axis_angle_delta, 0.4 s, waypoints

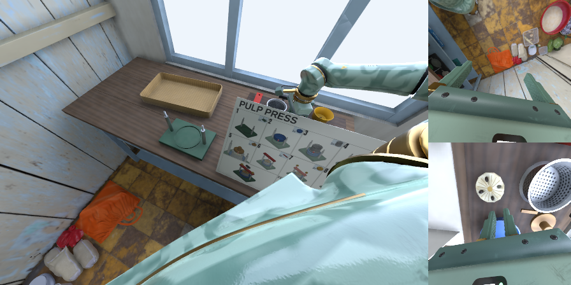R 361 -502 88, 0 -1 -100, 85 -52 0, 17. L 326 554 330, 0 0 -100, 0 100 0, 110. Base. Head -28 58. Camera 152 -32 556, 47 -25 -85, -47 -88 0

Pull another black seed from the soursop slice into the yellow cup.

right position: 0.5 3.2 -1.2; rotation: 0.94 0.35 0.07 0.6
left position: 0.0 0.0 0.0
base: 0.0 0.0 0.0
head: 0.1 0.0
